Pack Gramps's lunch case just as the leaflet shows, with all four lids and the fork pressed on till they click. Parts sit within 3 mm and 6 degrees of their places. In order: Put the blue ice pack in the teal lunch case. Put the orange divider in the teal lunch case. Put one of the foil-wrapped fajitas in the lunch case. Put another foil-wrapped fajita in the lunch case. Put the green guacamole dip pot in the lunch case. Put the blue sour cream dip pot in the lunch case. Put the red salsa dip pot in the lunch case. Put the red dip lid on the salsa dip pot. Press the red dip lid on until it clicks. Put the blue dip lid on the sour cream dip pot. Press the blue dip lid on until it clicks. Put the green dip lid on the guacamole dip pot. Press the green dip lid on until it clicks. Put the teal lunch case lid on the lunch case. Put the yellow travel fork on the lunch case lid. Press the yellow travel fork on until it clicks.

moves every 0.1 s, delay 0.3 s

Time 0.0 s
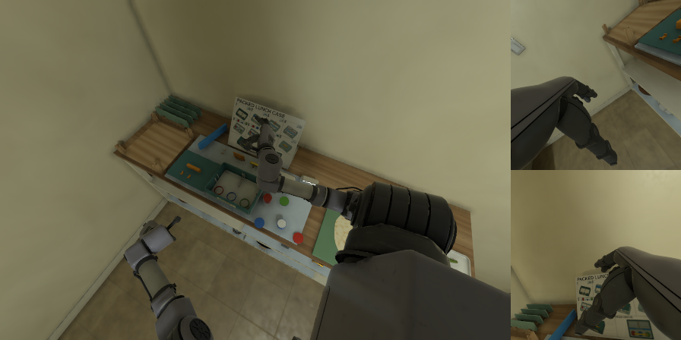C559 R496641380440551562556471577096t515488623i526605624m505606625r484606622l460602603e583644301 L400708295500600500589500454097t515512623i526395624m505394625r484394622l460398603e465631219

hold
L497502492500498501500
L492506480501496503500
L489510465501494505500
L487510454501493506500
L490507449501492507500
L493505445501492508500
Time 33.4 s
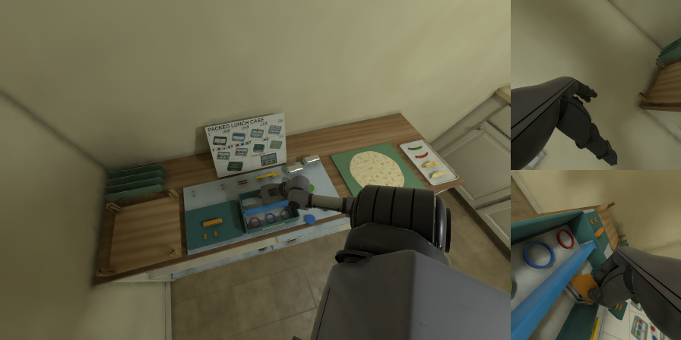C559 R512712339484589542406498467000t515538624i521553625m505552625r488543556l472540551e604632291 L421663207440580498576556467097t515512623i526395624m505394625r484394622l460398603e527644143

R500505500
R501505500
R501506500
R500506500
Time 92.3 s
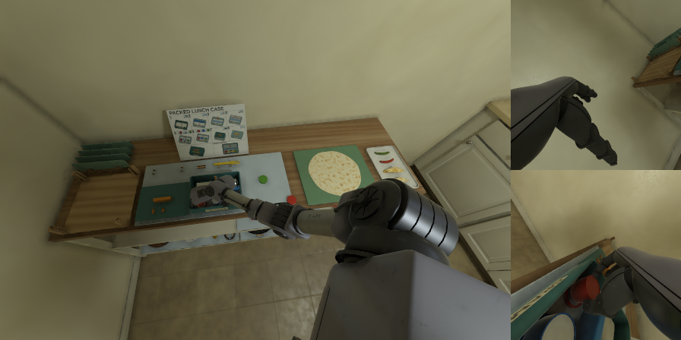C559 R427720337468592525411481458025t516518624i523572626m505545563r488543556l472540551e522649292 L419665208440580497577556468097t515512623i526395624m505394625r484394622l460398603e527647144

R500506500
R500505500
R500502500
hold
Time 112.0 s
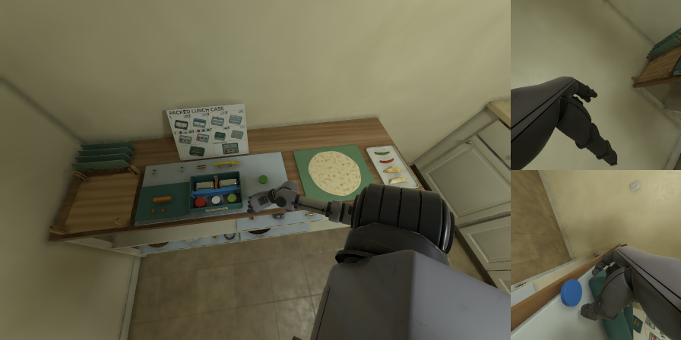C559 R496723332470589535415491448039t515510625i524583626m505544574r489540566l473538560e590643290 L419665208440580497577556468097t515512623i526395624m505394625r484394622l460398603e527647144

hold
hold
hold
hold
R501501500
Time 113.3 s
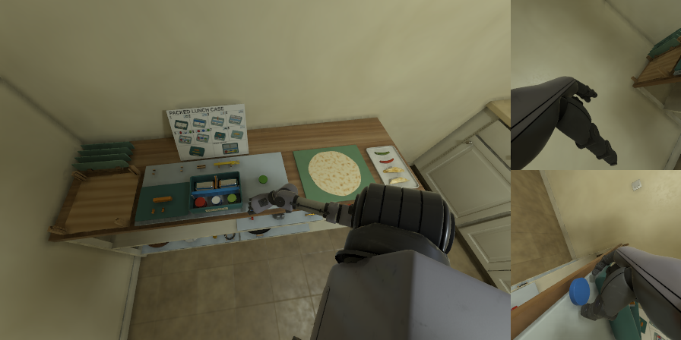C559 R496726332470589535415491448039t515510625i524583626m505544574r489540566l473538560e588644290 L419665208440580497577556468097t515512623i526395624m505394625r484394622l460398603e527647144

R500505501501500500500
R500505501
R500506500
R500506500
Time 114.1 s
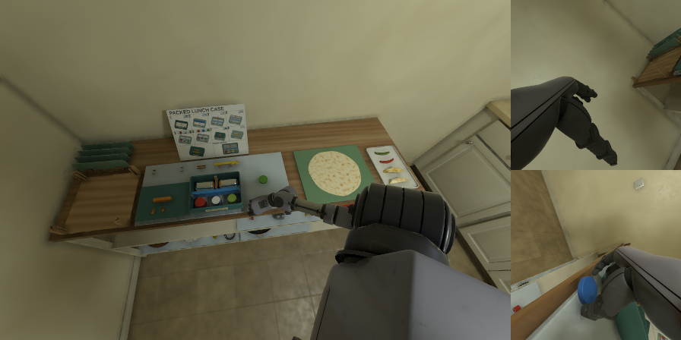C559 R496731331470588535415492448039t515510625i524583626m505544574r489540566l473538560e586646289 L419665208440580497577556468097t515512623i526395624m505394625r484394622l460398603e527647144

hold
hold
hold
R501500500
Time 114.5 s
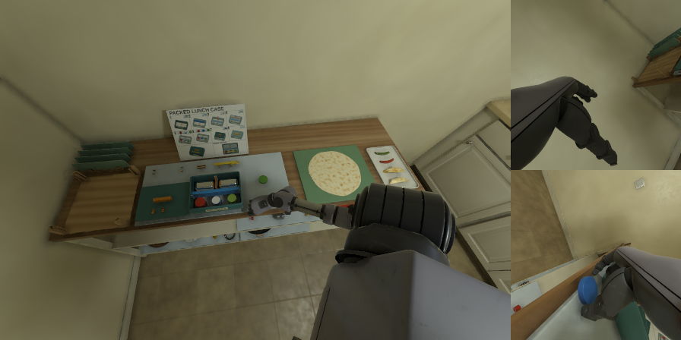C559 R496731332470589535415492448039t515509625i524583626m505544574r489540566l473538560e585646289 L419665208440580497577556468097t515512623i526395624m505394625r484394622l460398603e527647144

Ri500498500
Rt501503500i500495500
R500501500
Rt500503500i499495500
Rt500503500i499495500
Rt500503500i499495500
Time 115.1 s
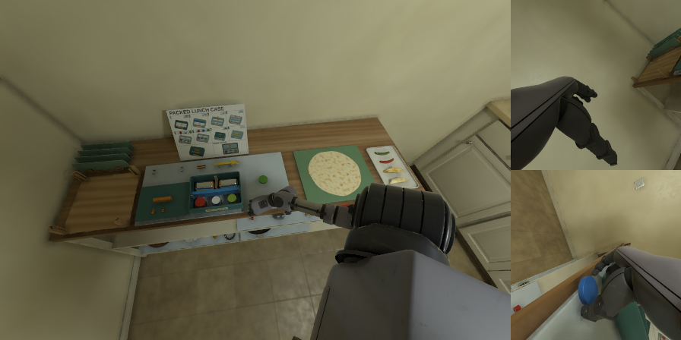C559 R496731332470588535415492448038t515509625i524581626m505544574r489540566l473538560e586646289 L419665208440580497577556468097t515512623i526395624m505394625r484394622l460398603e527647144

Rt501503500i500495500
Rt501499500i500499500
Rt501504499i500496499m500500499r500500499l500500499
Rt501509499i499492498m500500497r500500497l500500497
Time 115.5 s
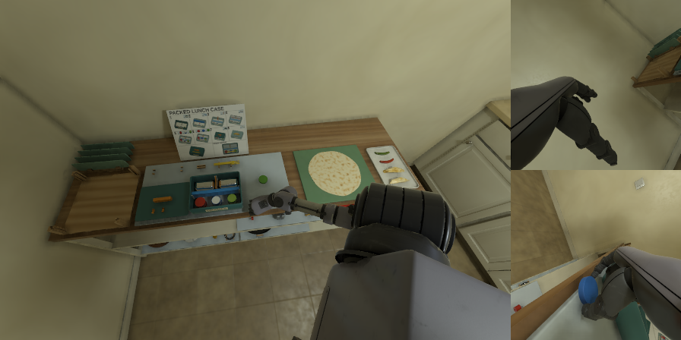C559 R496731332470588535415492448033t514512625i523575626m505544574r489540566l473538560e585646289 L419665208440580497577556468097t515512623i526395624m505394625r484394622l460398603e527647144

Rt501513499i499489498
Ri499490498m500500497r500500497
Rt502513499i499489498m500500497r500500497l500500498
Rm500500497l500500498
Rm500500497r500500497l500500498
R500498500m500500497l500500498
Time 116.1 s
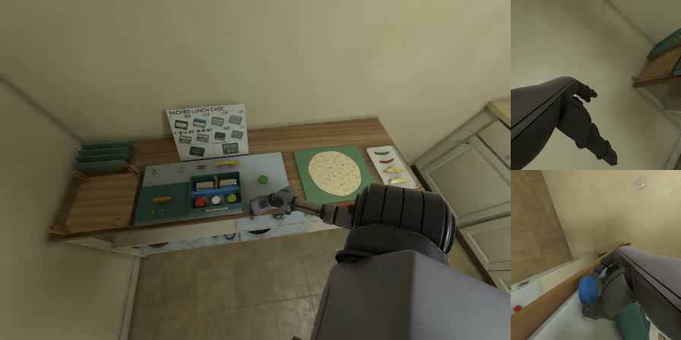C559 R496731332470589535415492448030t514513624i523573625m505544571r489540563l473538557e585646289 L419665208440580497577556468097t515512623i526395624m505394625r484394622l460398603e527647144

R500487500m500500497r500501497l500501498
R500474500500501500500
R499460500500503500500i499488498m500500497r500501498l500501498
R496451500500505500500
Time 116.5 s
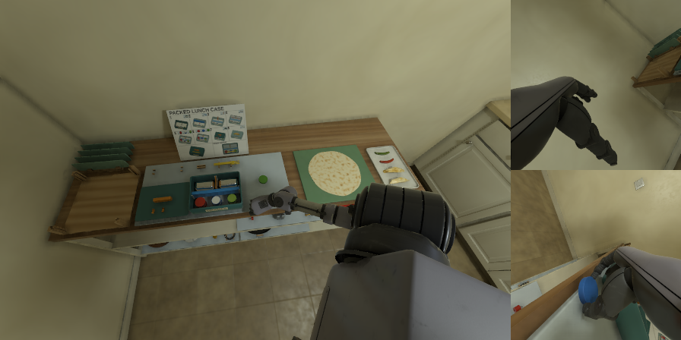C559 R496731331470589535415492448030t514513624i523573625m505544567r489540560l473538554e586646289 L419665208440580497577556468097t515512623i526395624m505394625r484394622l460398603e527647144

R489449501500506501500m500501498r500501498l500501498
R480451503500506501500
R467464505500506500500
R455479507501505500500
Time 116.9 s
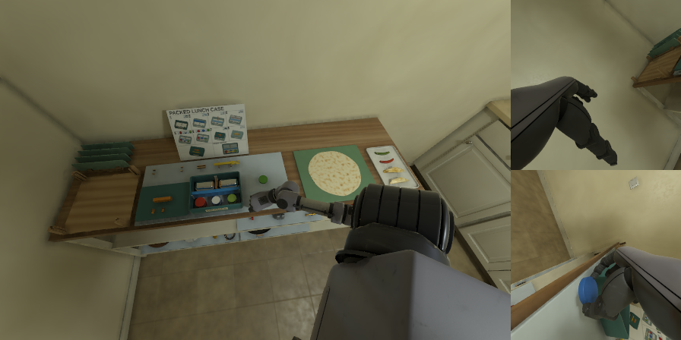C559 R496716332471589536413492451030t514513624i523573626m505544564r488542557l473539552e593642290 L419665208440580497577556468097t515512623i526395624m505394625r484394622l460398603e527647144

R447490507501505500500
R446497507500506500500
R446500507500506500500
R447500507500505500500
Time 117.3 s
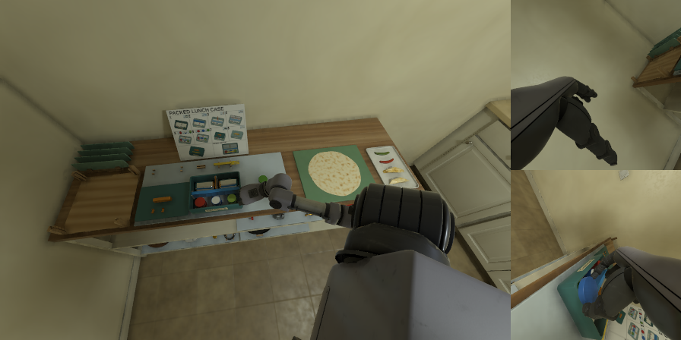C559 R483700334474588539409492458031t514513624i523573626m505545563r488542556l472540551e586646288 L419665208440580497577556468097t515512623i526395624m505394625r484394622l460398603e527647144

R448503508501505500500
R450509507501505500500
R467520504501504500500
R484529502
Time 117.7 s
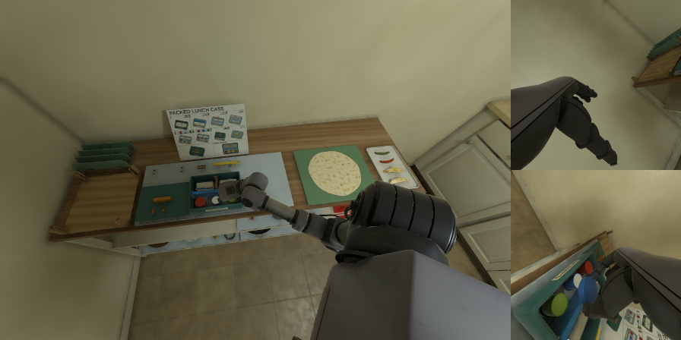C559 R461700337477589540406492466031t514513624i523573626m505545563r488542556l472540551e559655282 L419665208440580497576556468097t515512623i526395624m505394625r484394622l460398603e527647145

R497531501500501500500
R501527500
R501516500
hold
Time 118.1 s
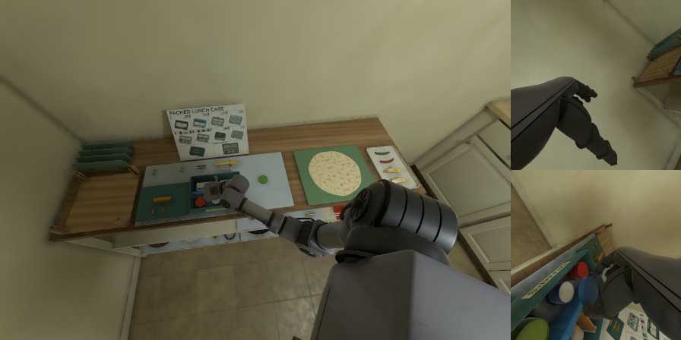C559 R446707339480588542405492471031t514513624i523573626m505545563r488542556l472540551e542655280 L419665208440580497576556468097t515512623i526395624m505394625r484394622l460398603e527647144

hold
hold
hold
R500502500501500501500
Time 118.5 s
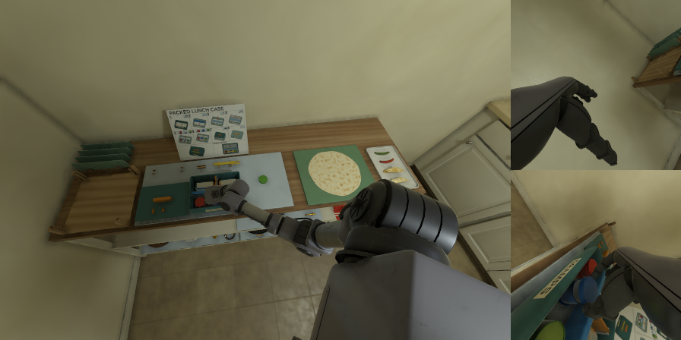C559 R446715339480588542405492471031t514513624i523573626m505545563r488542556l472540551e540655280 L419665208440580497577556468097t515512623i526395624m505394625r484394622l460398603e527647144

R500505500
R500506499500501502500
R500505499
R501506499
R500506500
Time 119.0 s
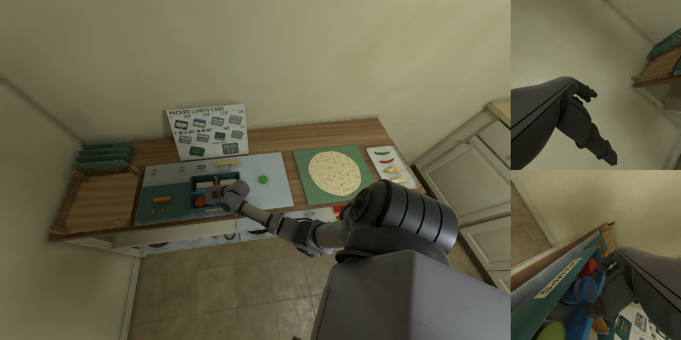C559 R446716339479588543405491471031t514513624i523573626m505545563r488542556l472540551e540655280 L419665208440580497577556468097t515512623i526395624m505394625r484394622l460398603e527647144

R499505500
R500505500
R501506500
R500507500
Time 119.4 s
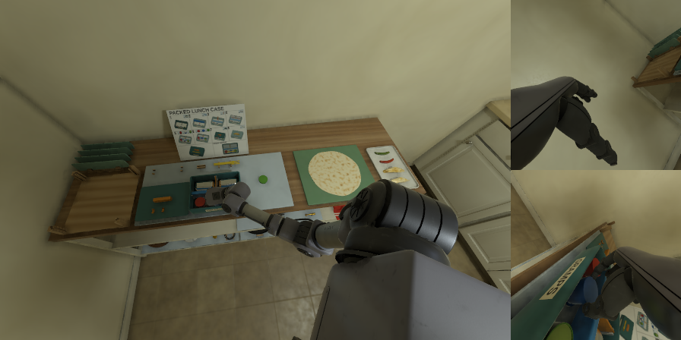C559 R446718339478588543405490472031t514513624i523573626m505545563r488542556l472540551e540655280 L419665208440580497577556468097t515512623i526395624m505394625r484394622l460398603e527647144

R500500500
hold
hold
hold
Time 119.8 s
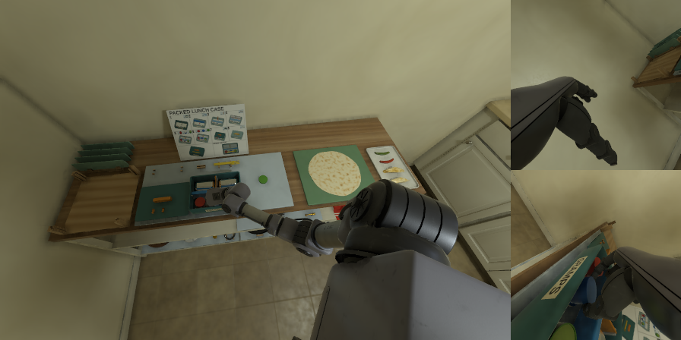C559 R446720339478588543405490472031t513513624i523573626m505545563r488542556l472540551e540655280 L419665208440580497577556468097t515512623i526395624m505394625r484394622l460398603e527647144

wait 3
R501500500500499500500
hold
R501501501
R499501502
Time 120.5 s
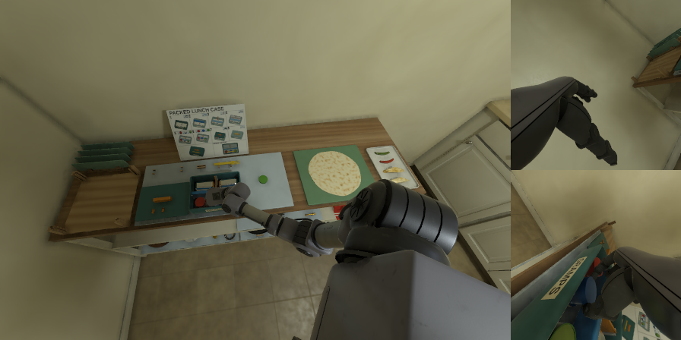C559 R446719339478588543405490472031t513513624i523573626m505545563r488542556l472540551e540655280 L419665208440580497577556468097t515512623i526395624m505394625r484394622l460398603e527647144

R497500502
R497500501
R498501499
R499501497
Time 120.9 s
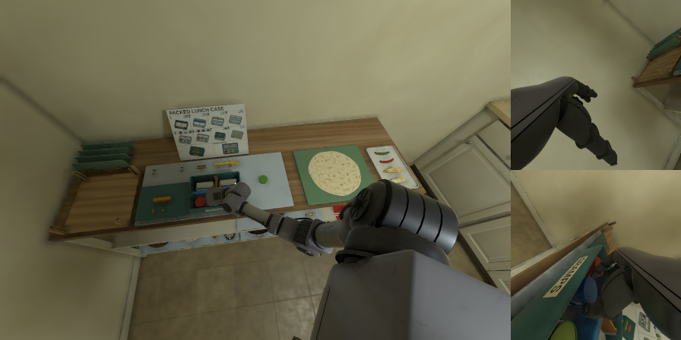C559 R446720339478588543405490471031t514513624i523573626m505545563r488542556l472540551e540655281 L419665208440580497577556468097t515512623i526395624m505394625r484394622l460398603e527646144

R499501497
R501501497
R502501499
R502501500
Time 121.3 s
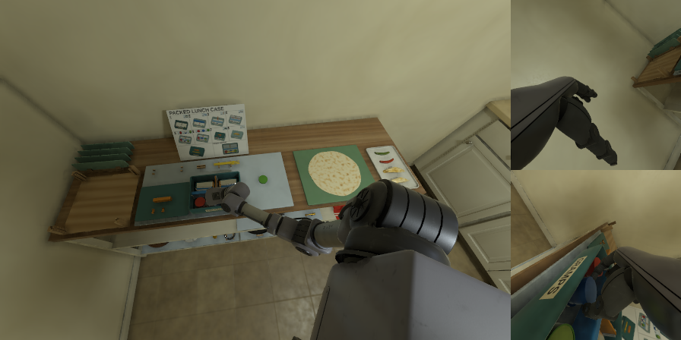C559 R445720339478588543405490471031t514513624i523572626m505545563r488542556l472540551e539655281 L419665208440580497577556468097t515512623i526395624m505394625r484394622l460398603e527647144

R502500502
R501500502
R500501502
R498502501
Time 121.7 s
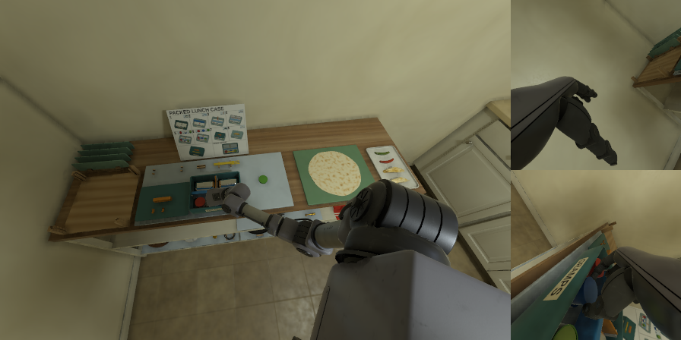C559 R446720338478588543405490471031t514513624i523572626m505545563r488542556l472540551e540655280 L419665208440580497577556468097t515512623i526395624m505394625r484394622l460398603e527647144

R498502500
R499503500
hold
R500500500
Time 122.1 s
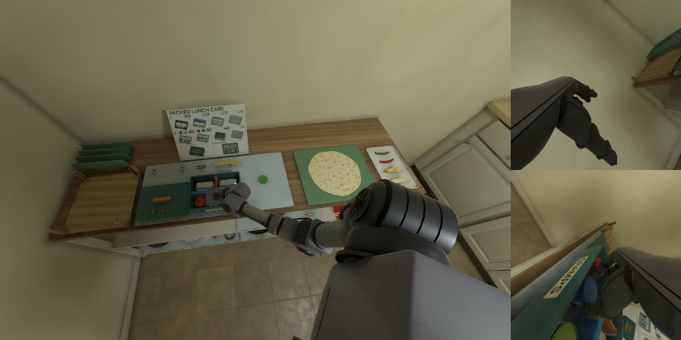C559 R446720339478588543405490471031t514513624i523572626m505545563r488542556l472540551e540655281 L419665208440580497577556468097t515512623i526395624m505394625r484394622l460398603e527646144

hold
hold
hold
hold
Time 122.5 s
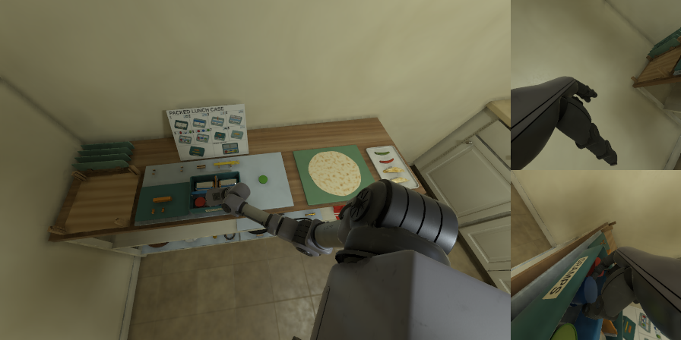C559 R446720339478588543405490471031t514513624i523572626m505545563r488542556l472540551e540655281 L419665208440580497577556468097t515512623i526395624m505394625r484394622l460398603e527647144

hold
Rt503512499i499490498r500501500
Rt502506500i500495499
R500500500t499500500i500500501r500499500
Rt499499500i500501500r500499500
Rt500499500
Ri500501499
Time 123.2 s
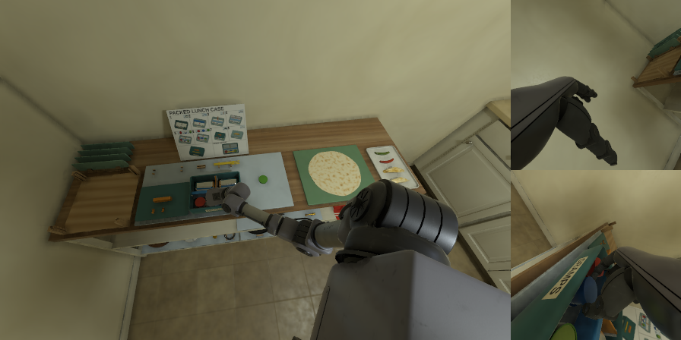C559 R446720339478588543405490471031t514512624i523573626m505545563r488543556l472540551e540655281 L419665208440580497577556468097t515512623i526395624m505394625r484394622l460398603e527647144

Rt500499500
R499498501t500496500i500504500
R499496500
R500494500t502504500i500498500m500499511r500498510l501498509
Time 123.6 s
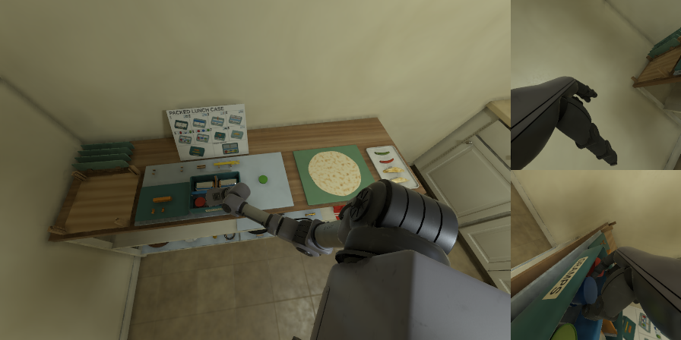C559 R446720339478588543405490471034t514511624i523574626m505545563r488542556l472540551e540655281 L419665208440580497577556468097t515512623i526395624m505394625r484394622l460398603e527647144

R501494500499502500500t501509500i499493500
R501494501499503501500t501512500i499490500m500499509
R501495501499503502500t500512500i499495500r500500503
R501497501499504502500t500511500i499496500
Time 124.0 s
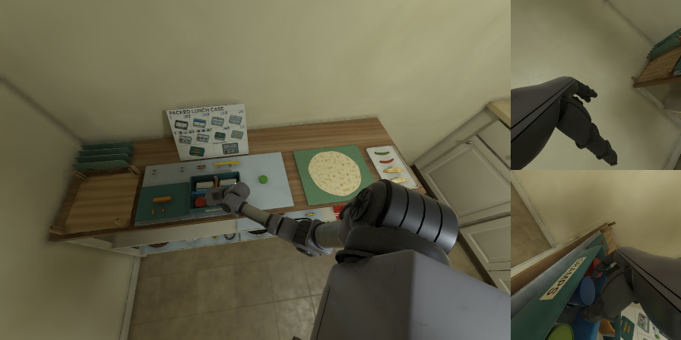C559 R445718339478588543405490471037t514508624i523577626m505544565r488541558l473539553e540655280 L419665208440580497577556468097t515512623i526395624m505394625r484394622l460398603e527647144

R501499501499503501500t501502499i500495499m500500499r500500499l500500499
R501501500t500499500i500499500m500501500r500501500l500499500
R501502501500501500500t500501500r500500501l500499500
Rt500501500i500499500r500500501l500500501
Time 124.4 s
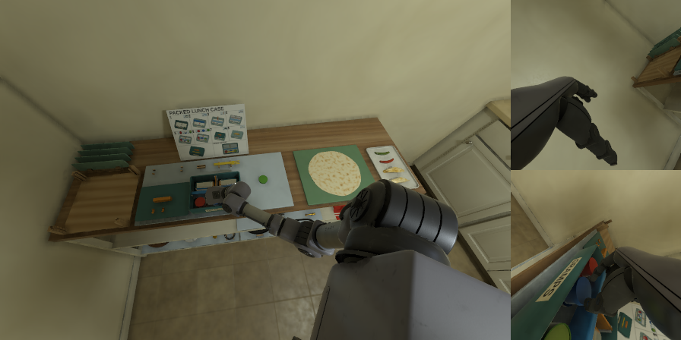C559 R446716339478588542404487476018t515523624i522568626m505543574r489540566l473538560e541655280 L419665208440580497577556468097t515512623i526395624m505394625r484394622l460398603e527647144

R500502500t500506499i499494499m500500499r500500499l500501499
R500503500t500502500i500500501m500499500r500500499l500501500
R500504499t500503500i500499500
R500504499t500500501i500504501r500500501
